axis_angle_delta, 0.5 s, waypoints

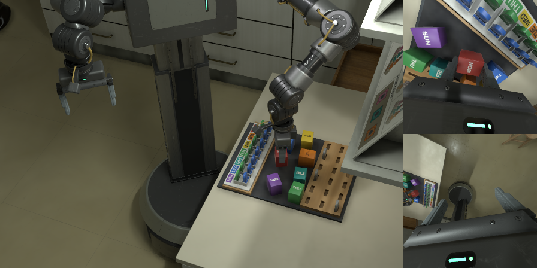R 543 -327 520, 0 0 -100, 0 -100 0, 110. L 463 230 80, 0 0 -100, -98 22 0, 51. Base. Camera 1781 -226 1606, -69 10 -71, 22 97 -7

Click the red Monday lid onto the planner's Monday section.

right position: -0.1 0.0 0.0; rotation: -0.26 -0.97 -0.02 0.1
left position: -8.2 -0.2 3.9; rotation: 0.01 0.00 1.00 33.6; gripper: 4.1
base: 0.0 0.0 0.0
